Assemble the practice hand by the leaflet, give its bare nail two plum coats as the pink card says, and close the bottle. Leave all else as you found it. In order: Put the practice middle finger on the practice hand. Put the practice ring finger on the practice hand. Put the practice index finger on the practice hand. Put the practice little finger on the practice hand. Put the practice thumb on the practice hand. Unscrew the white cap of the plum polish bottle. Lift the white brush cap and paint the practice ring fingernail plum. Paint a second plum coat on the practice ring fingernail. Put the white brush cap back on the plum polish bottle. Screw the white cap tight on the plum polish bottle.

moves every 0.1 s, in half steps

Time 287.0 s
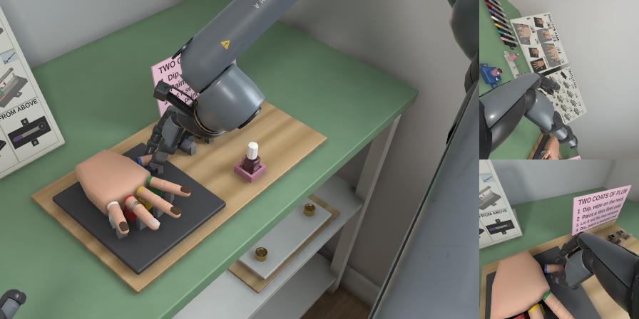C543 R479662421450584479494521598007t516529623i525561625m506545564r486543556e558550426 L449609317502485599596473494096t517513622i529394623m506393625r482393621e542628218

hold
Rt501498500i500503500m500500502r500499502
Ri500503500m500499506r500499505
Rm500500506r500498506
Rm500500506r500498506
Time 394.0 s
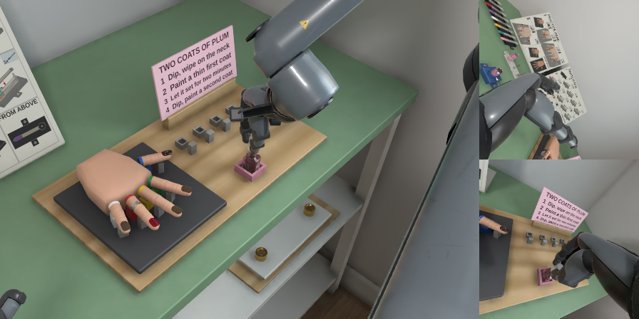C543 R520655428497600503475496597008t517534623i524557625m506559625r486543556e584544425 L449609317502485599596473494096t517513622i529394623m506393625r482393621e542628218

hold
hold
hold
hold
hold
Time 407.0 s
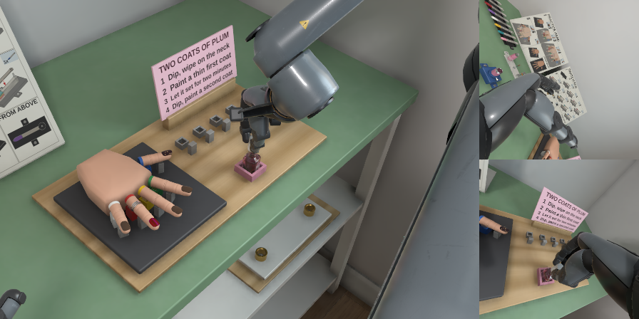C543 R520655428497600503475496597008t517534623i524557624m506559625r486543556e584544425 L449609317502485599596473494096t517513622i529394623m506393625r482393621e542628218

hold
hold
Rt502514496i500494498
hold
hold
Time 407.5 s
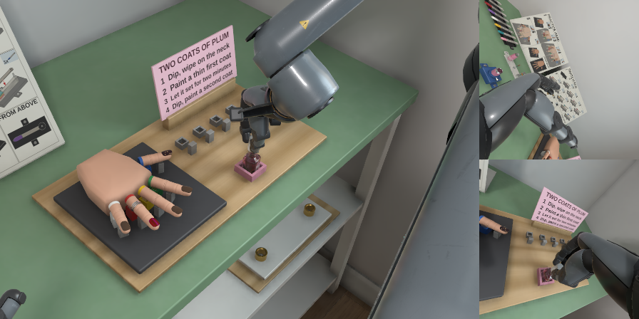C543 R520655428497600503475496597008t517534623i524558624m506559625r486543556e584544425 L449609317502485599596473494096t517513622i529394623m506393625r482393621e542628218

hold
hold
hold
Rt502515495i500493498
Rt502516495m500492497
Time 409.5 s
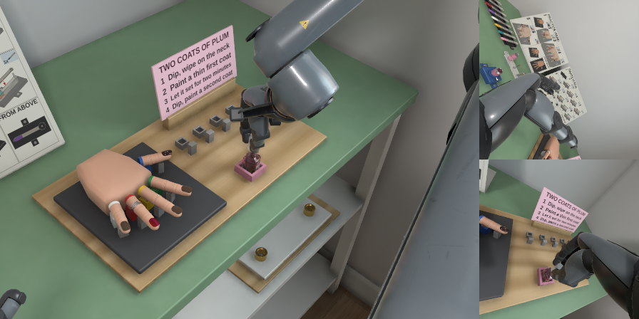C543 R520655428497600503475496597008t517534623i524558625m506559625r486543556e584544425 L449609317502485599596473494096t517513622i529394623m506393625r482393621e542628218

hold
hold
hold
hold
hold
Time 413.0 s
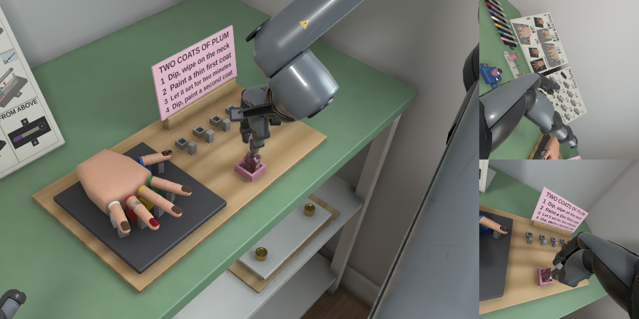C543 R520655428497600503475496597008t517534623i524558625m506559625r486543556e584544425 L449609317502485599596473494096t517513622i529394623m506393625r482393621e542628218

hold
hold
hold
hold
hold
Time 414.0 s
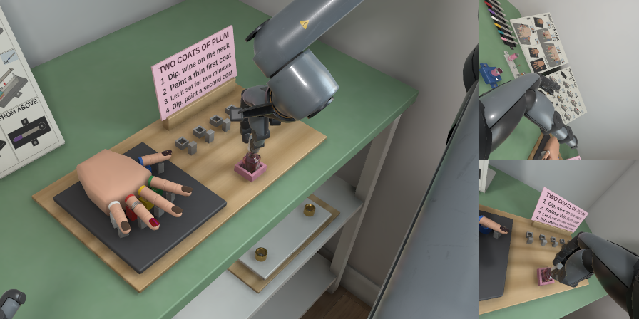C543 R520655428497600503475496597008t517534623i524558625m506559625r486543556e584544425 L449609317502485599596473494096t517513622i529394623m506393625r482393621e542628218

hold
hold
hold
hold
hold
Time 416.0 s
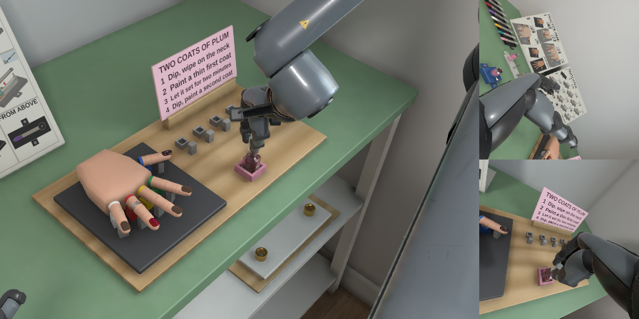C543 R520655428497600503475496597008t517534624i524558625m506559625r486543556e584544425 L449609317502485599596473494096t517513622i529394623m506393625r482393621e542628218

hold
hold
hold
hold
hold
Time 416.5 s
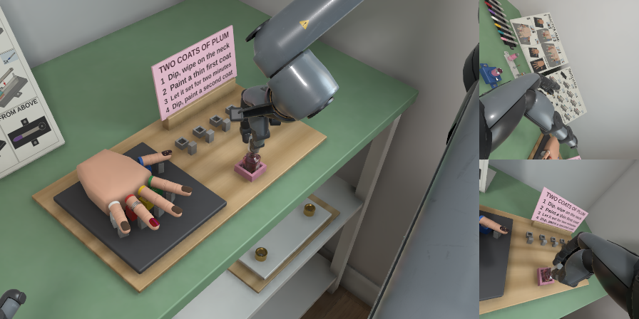C543 R520655428497600503475496597008t517534624i524558625m506559625r486543556e584544425 L449609317502485599596473494096t517513622i529394623m506393625r482393621e542628218

hold
hold
hold
hold
hold
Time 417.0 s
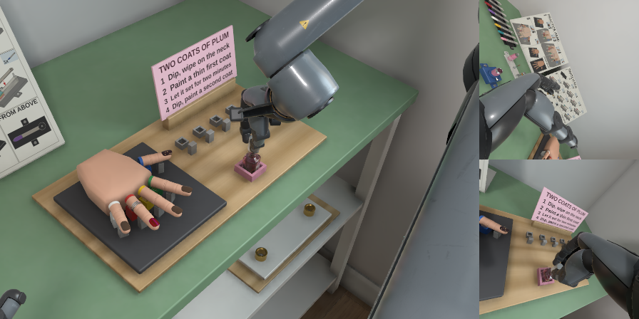C543 R520655428497600503475496597008t517534624i524558625m506559625r486543556e584544425 L449609317502485599596473494096t517513622i529394623m506393625r482393621e542628218

hold
hold
hold
hold
hold
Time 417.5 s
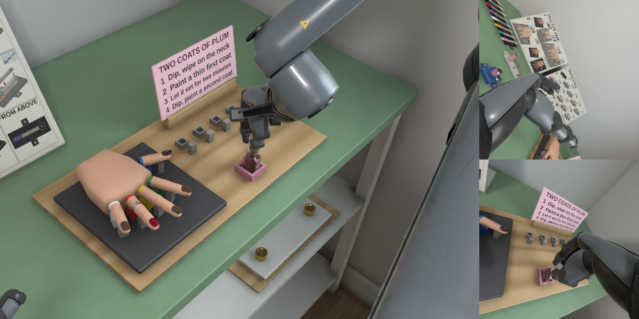C543 R520655428497600503475496597008t517534624i524558625m506559625r486543556e584544425 L449609317502485599596473494096t517513622i529394623m506393625r482393621e542628218

hold
hold
hold
hold
hold
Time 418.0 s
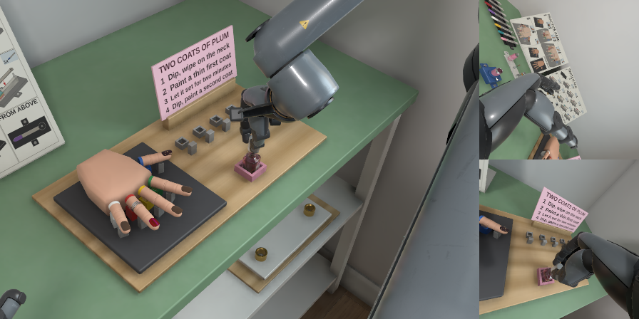C543 R520655428497600503475496597008t517534624i524558625m506559625r486543556e584544425 L449609317502485599596473494096t517513622i529394623m506393625r482393621e542628218

hold
hold
hold
hold
hold
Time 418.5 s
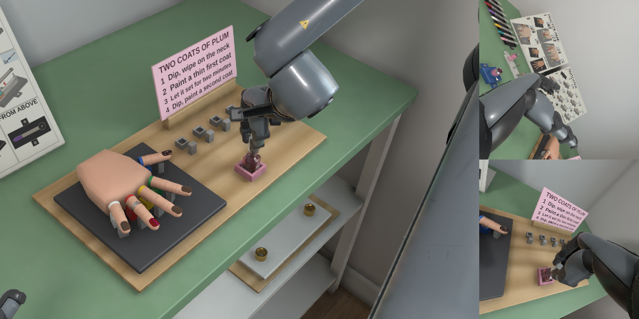C543 R520655428497600503475496597008t517534624i524558625m506559625r486543556e584544425 L449609317502485599596473494096t517513622i529394623m506393625r482393621e542628218

hold
hold
hold
hold
hold
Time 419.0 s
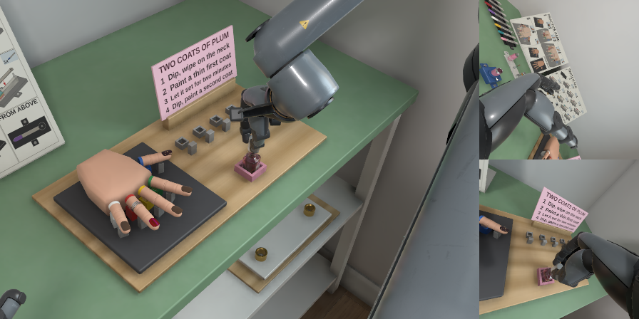C543 R520655428497600503475496597008t517534624i524558625m506559625r486543556e584544425 L449609317502485599596473494096t517513622i529394623m506393625r482393621e542628218

hold
hold
hold
hold
hold
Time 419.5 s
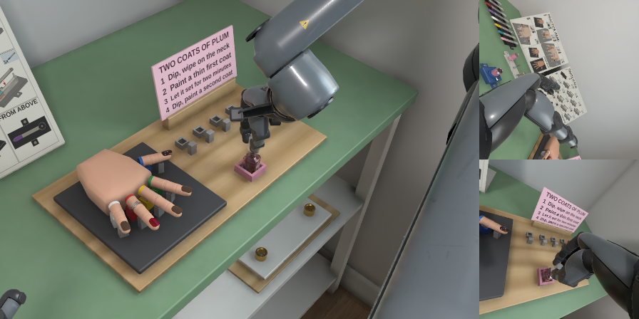C543 R520655428497600503475496597008t517534624i524558625m506559625r486543556e584544425 L449609317502485599596473494096t517513622i529394623m506393625r482393621e542628218

hold
hold
hold
hold
hold
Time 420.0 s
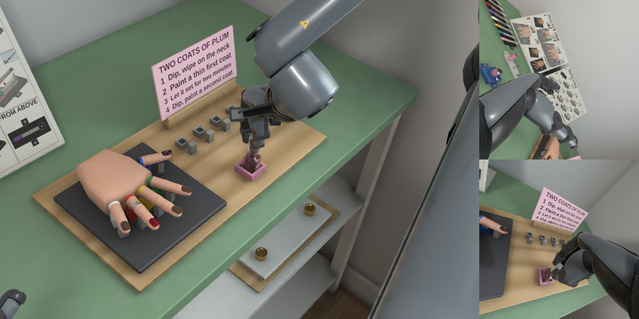C543 R520655428497600503475496597008t517534624i524558625m506559625r486543556e584544425 L449609317502485599596473494096t517513622i529394623m506393625r482393621e542628218

hold
hold
hold
hold
hold
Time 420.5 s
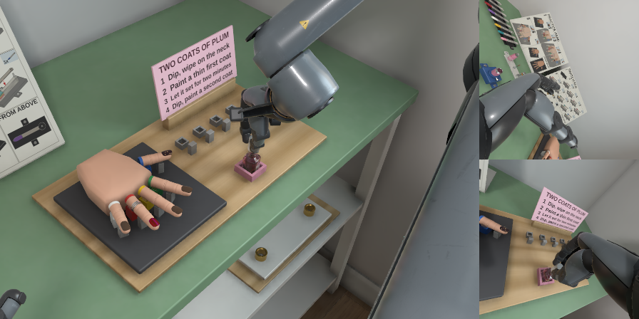C543 R520655428497600503475496597008t517534624i524558625m506559625r486543556e584544425 L449609317502485599596473494096t517513622i529394623m506393625r482393621e542628218

hold
hold
Rm500492497
hold
hold
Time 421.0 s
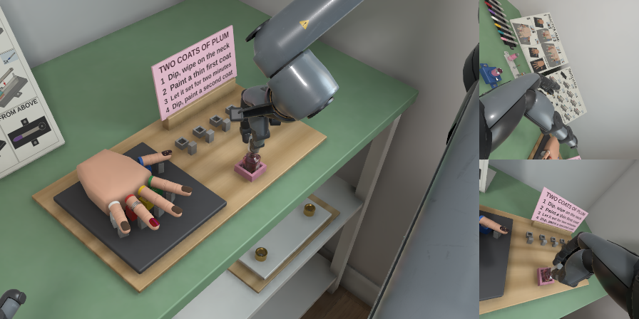C543 R520655428497600503475496597008t517534624i524558625m506559625r486543556e584544425 L449609317502485599596473494096t517513622i529394623m506393625r482393621e542628218

hold
hold
hold
hold
hold
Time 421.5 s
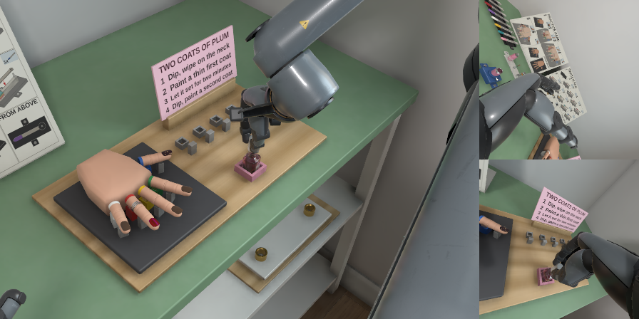C543 R520655428497600503475496597008t517534624i524558625m506559625r486543556e584544425 L449609317502485599596473494096t517513622i529394623m506393625r482393621e542628218

hold
hold
hold
hold
hold
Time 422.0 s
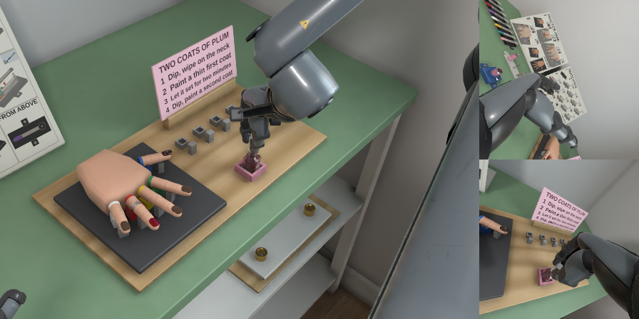C543 R520655428497600503475496597008t517534624i524558625m506559625r486543556e584544425 L449609317502485599596473494096t517513622i529394623m506393625r482393621e542628218

hold
hold
hold
hold
hold
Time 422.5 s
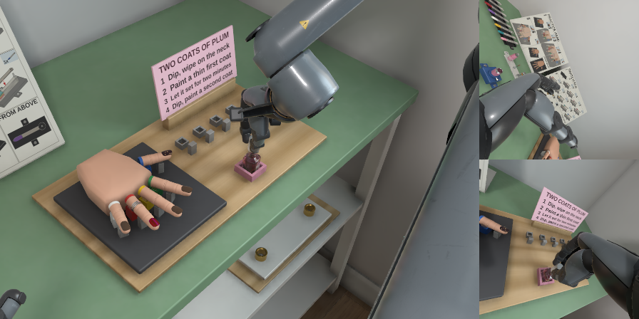C543 R520655428497600503475496597008t517534624i524558625m506559625r486543556e584544425 L449609317502485599596473494096t517513622i529394623m506393625r482393621e542628218

hold
hold
hold
hold
hold
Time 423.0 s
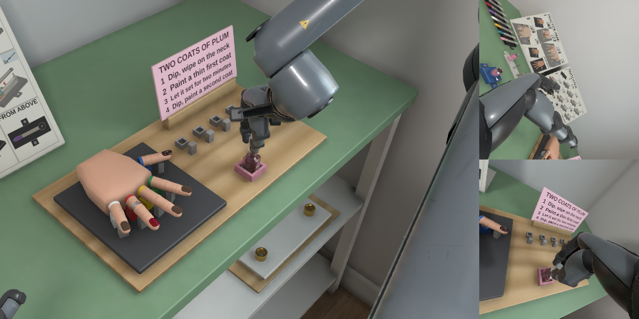C543 R520655428497600503475496597008t517534624i524558625m506559625r486543556e584544425 L449609317502485599596473494096t517513622i529394623m506393625r482393621e542628218

hold
hold
hold
hold
hold
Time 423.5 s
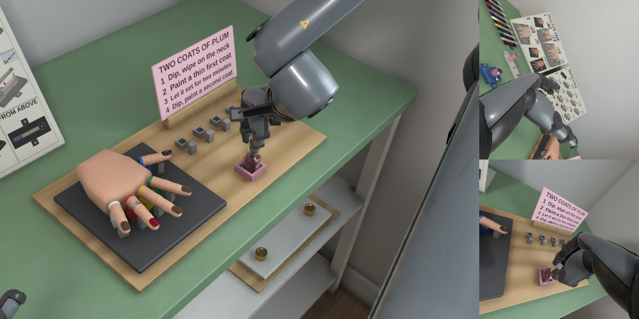C543 R520655428497600503475496597008t517534624i524558625m506559625r486543556e584544425 L449609317502485599596473494096t517513622i529394623m506393625r482393621e542628218

hold
hold
hold
hold
hold
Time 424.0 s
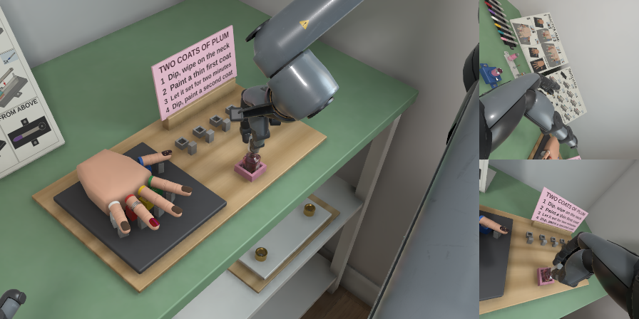C543 R520655428497600503475496597008t517534624i524558625m506559625r486543556e584544425 L449609317502485599596473494096t517513622i529394623m506393625r482393621e542628218

hold
hold
hold
hold
hold
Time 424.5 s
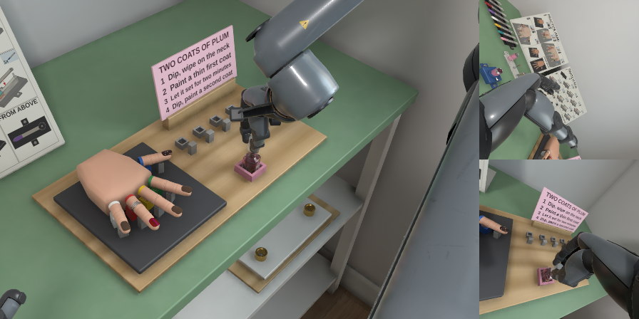C543 R520655428497600503475496597008t517534624i524558625m506559625r486543556e584544425 L449609317502485599596473494096t517513622i529394623m506393625r482393621e542628218

hold
hold
hold
hold
hold
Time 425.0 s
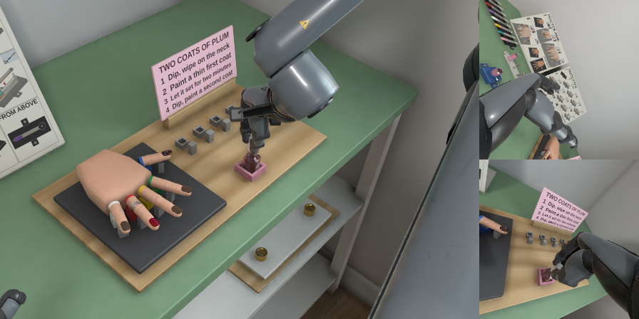C543 R520655428497600503475496597008t517534624i524558625m506559625r486543556e584544425 L449609317502485599596473494096t517513622i529394623m506393625r482393621e542628218

hold
hold
hold
hold
hold
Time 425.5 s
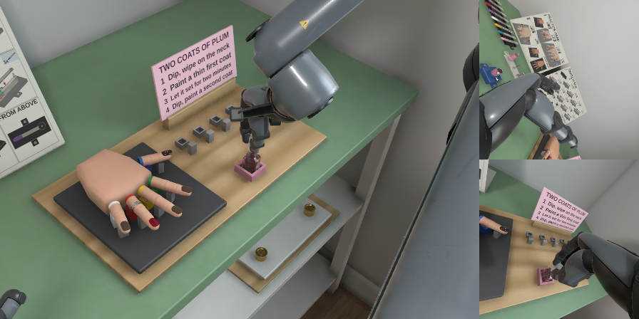C543 R520655428497600503475496597008t517534624i524558625m506559625r486543556e584544425 L449609317502485599596473494096t517513622i529394623m506393625r482393621e542628218

hold
hold
hold
hold
hold
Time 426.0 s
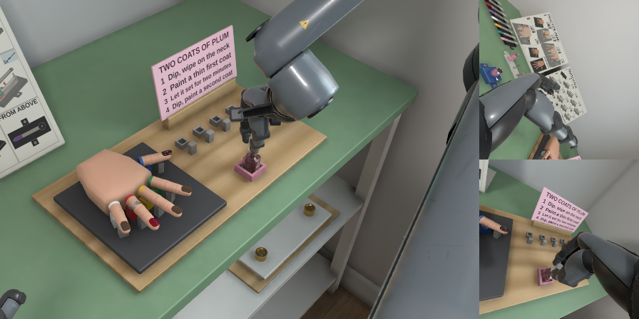C543 R520655428497600503475496597008t517534624i524558625m506559625r486543556e584544425 L449609317502485599596473494096t517513622i529394623m506393625r482393621e542628218

hold
hold
hold
hold
hold
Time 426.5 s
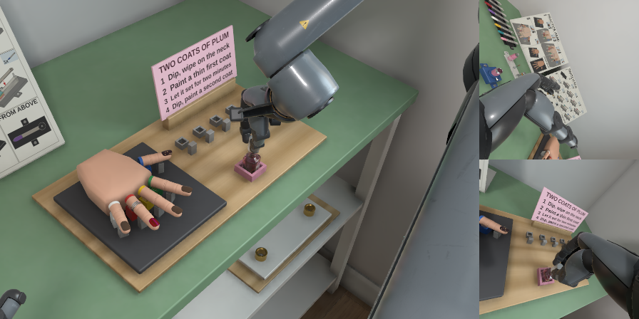C543 R520655428497600503475496597008t517534624i524558625m506559625r486543556e584544425 L449609317502485599596473494096t517513622i529394623m506393625r482393621e542628218

hold
hold
hold
hold
hold
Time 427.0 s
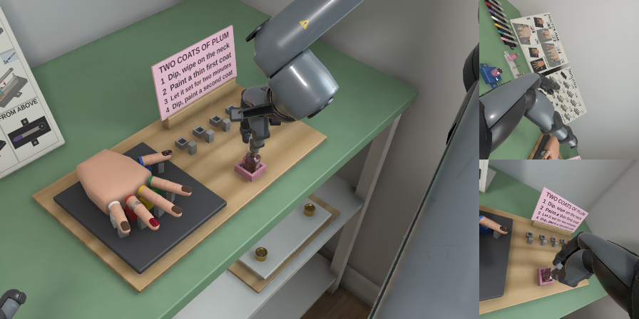C543 R520655428497600503475496597008t517534624i524558625m506559625r486543556e584544425 L449609317502485599596473494096t517513622i529394623m506393625r482393621e542628218

hold
hold
hold
hold
hold
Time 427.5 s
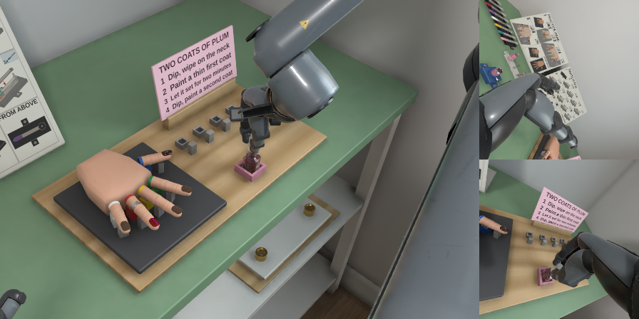C543 R520655428497600503475496597008t517534624i524558625m506559625r486543556e584544425 L449609317502485599596473494096t517513622i529394623m506393625r482393621e542628218

hold
hold
hold
hold
hold
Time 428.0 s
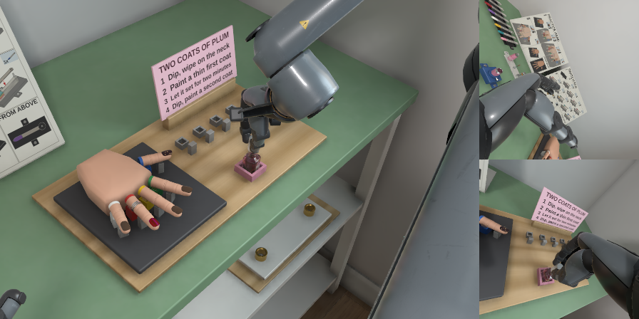C543 R520655428497600503475496597008t517534624i524558625m506559625r486543556e584544425 L449609317502485599596473494096t517513622i529394623m506393625r482393621e542628218

hold
hold
hold
hold
hold
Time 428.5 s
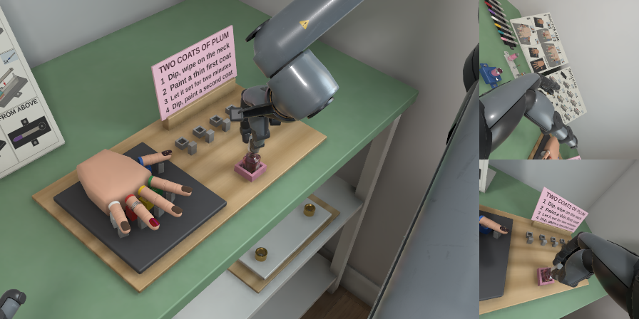C543 R520655428497600503475496597008t517534624i524558625m506559625r486543556e584544425 L449609317502485599596473494096t517513622i529394623m506393625r482393621e542628218

hold
hold
hold
hold
hold
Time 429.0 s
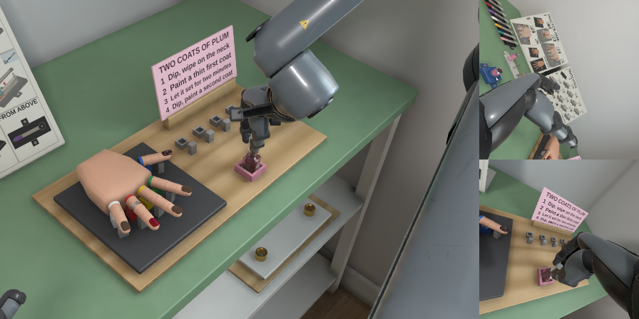C543 R520655428497600503475496597008t517534624i524558625m506559625r486543556e584544425 L449609317502485599596473494096t517513622i529394623m506393625r482393621e542628218

hold
hold
hold
hold
hold
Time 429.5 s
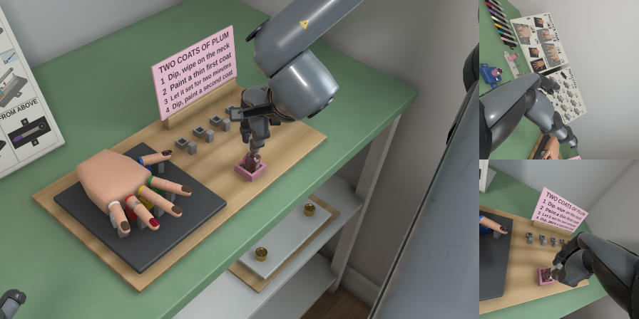C543 R520655428497600503475496597008t517534624i524558625m506559625r486543556e584544425 L449609317502485599596473494096t517513622i529394623m506393625r482393621e542628218

hold
hold
hold
hold
hold
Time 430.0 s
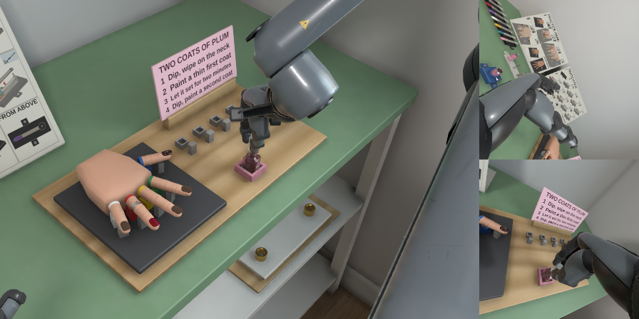C543 R520655428497600503475496597008t517534624i524558625m506559625r486543556e584544425 L449609317502485599596473494096t517513622i529394623m506393625r482393621e542628218

hold
hold
hold
hold
hold
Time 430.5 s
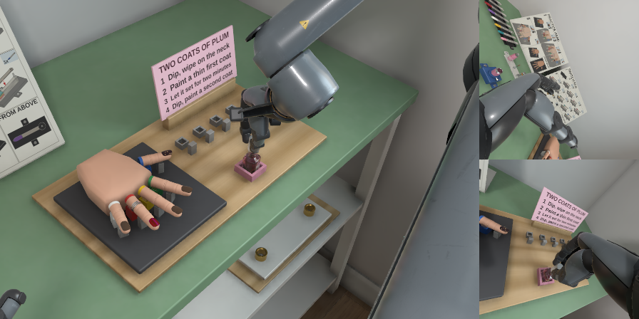C543 R520655428497600503475496597008t517534624i524558625m506559625r486543556e584544425 L449609317502485599596473494096t517513622i529394623m506393625r482393621e542628218

Rt502515495i500491496m500491495
hold
Rt501512496i500492497m500493496
hold
hold
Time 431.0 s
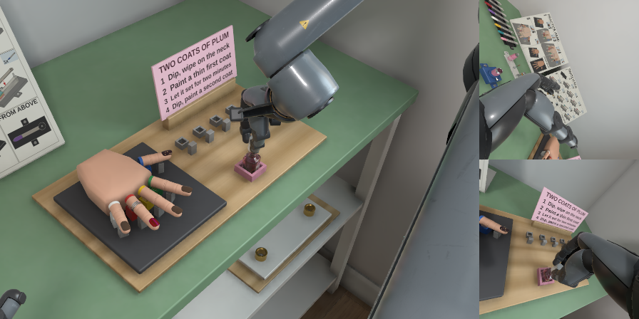C543 R520655428497600503475496597008t517533624i524557624m506558624r486543556e584544425 L449609317502485599596473494096t517513622i529394623m506393625r482393621e542628218

hold
hold
hold
hold
hold
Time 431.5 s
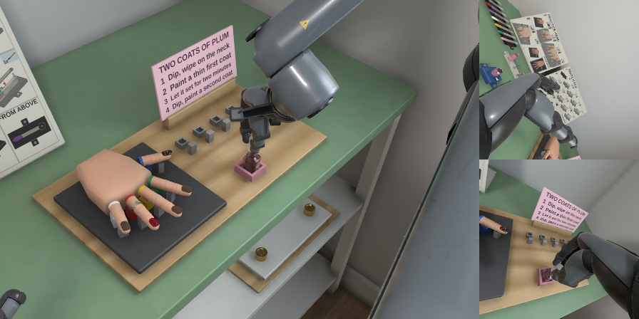C543 R520655428497600503475496597008t517533624i524557624m506558624r486543556e584544425 L449609317502485599596473494096t517513622i529394623m506393625r482393621e542628218

hold
hold
hold
hold
hold
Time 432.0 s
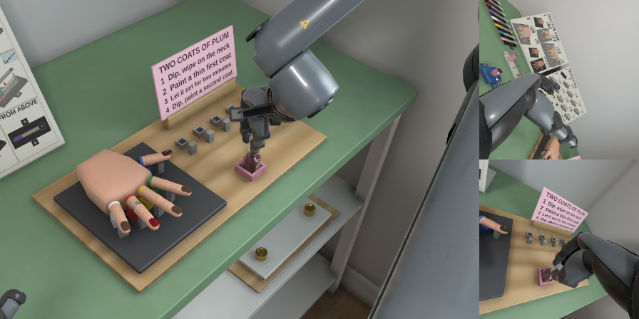C543 R520655428497600503475496597008t517533624i524557624m506558624r486543556e584544425 L449609317502485599596473494096t517513622i529394623m506393625r482393621e542628218

hold
Rt502514496m500494497
hold
hold
hold
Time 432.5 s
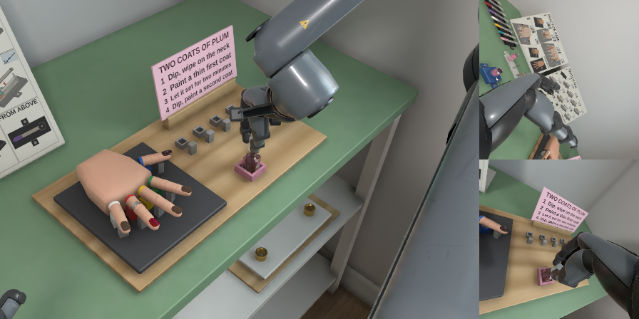C543 R520655428497600503475496597008t517533624i524557624m506558624r486543556e584544425 L449609317502485599596473494096t517513622i529394623m506393625r482393621e542628218

hold
hold
hold
hold
hold
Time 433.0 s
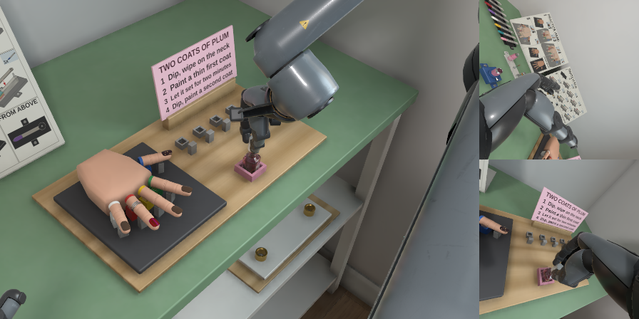C543 R520655428497600503475496597008t517533624i524557624m506558624r486543556e584544425 L449609317502485599596473494096t517513622i529394623m506393625r482393621e542628218

hold
hold
hold
hold
hold
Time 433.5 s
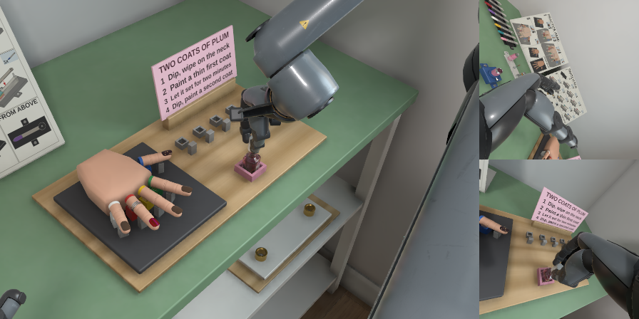C543 R520655428497600503475496597008t517533624i524557624m506558624r486543556e584544425 L449609317502485599596473494096t517513622i529394623m506393625r482393621e542628218

hold
hold
hold
hold
hold
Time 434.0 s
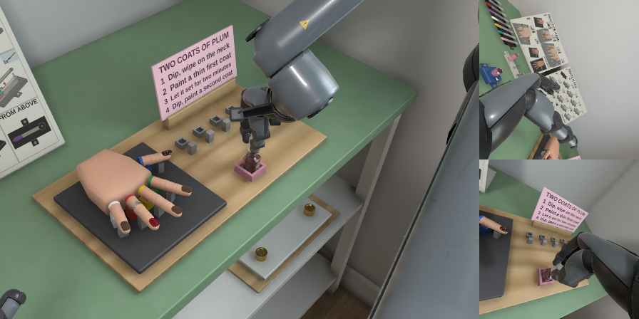C543 R520655428497600503475496597008t517533624i524557624m506558624r486543556e584544425 L449609317502485599596473494096t517513622i529394623m506393625r482393621e542628218

hold
hold
hold
hold
hold
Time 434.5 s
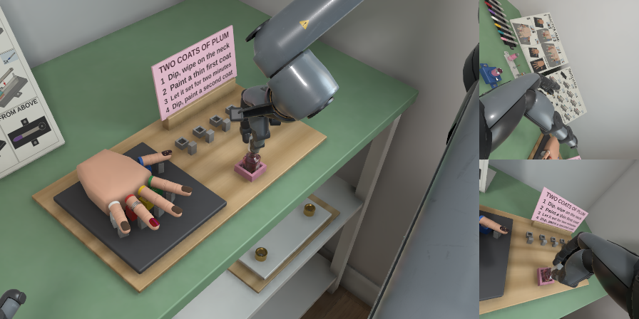C543 R520655428497600503475496597008t517533624i524557624m506558624r486543556e584544425 L449609317502485599596473494096t517513622i529394623m506393625r482393621e542628218

hold
hold
hold
hold
hold
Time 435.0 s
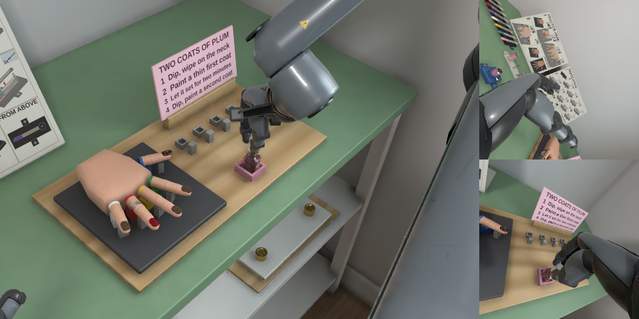C543 R520655428497600503475496597008t517533624i524557624m506558624r486543556e584544425 L449609317502485599596473494096t517513622i529394623m506393625r482393621e542628218

hold
hold
hold
hold
hold
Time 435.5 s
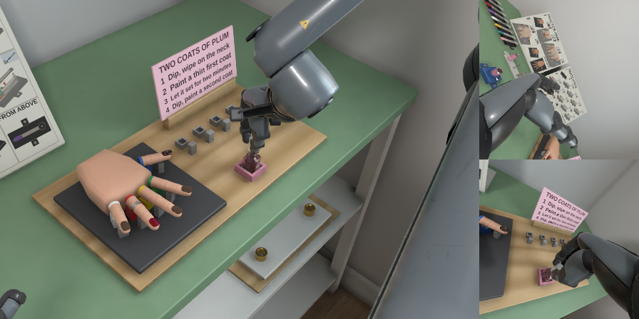C543 R520655428497600503475496597008t517533624i524557624m506558624r486543556e584544425 L449609317502485599596473494096t517513622i529394623m506393625r482393621e542628218

hold
hold
hold
hold
hold
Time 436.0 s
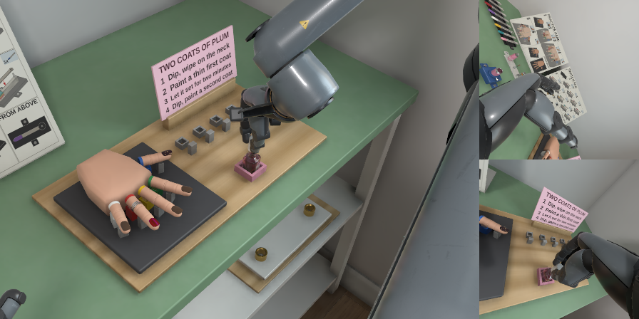C543 R520655428497600503475496597008t517533624i524557624m506558624r486543556e584544425 L449609317502485599596473494096t517513622i529394623m506393625r482393621e542628218

hold
hold
hold
hold
hold
